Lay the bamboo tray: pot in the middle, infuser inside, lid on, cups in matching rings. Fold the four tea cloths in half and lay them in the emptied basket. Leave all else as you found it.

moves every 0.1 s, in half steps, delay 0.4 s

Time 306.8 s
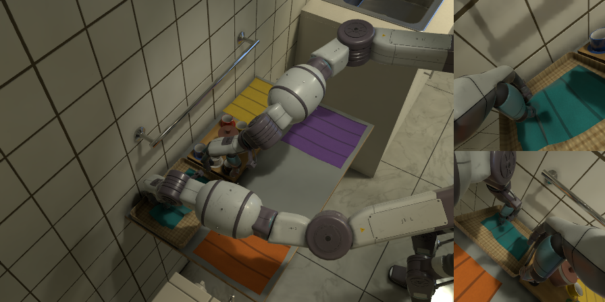C551 R486791462494600502406493534062t521517653i530599654m505600654e595721535 L435814446498600501577502436013t522459654i530425655m506427655e558756384

hold
Lt501491497
L498498500m500503499
L498494500t501491497i500507498
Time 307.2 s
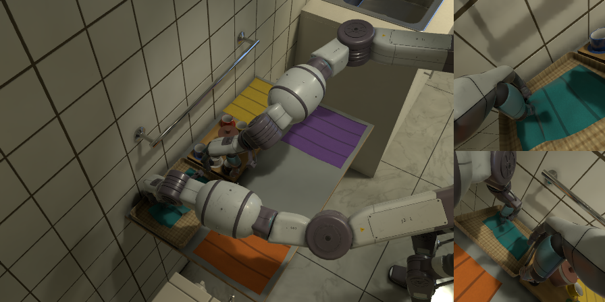C551 R486791462494600502406493534062t521517653i530599654m505600654e595721535 L435814446499600501577502436002t522452652i530429654m506430654e558756384

L498488500502500502500
L498484498t501490497m500503499e500496484
L498484498503500504500e498496484
L498482500503500504500
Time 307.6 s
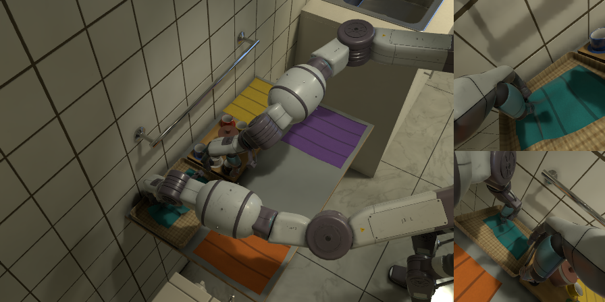C551 R486791462494600502406493534062t521517653i530599654m505600654e595721535 L435814446498600501577502436000t521450652i530430654m506432654e558756384

L498480502m501504499
L498482500502502502500i499508497
L496482501505500503500
L496484499505500503500t501489496
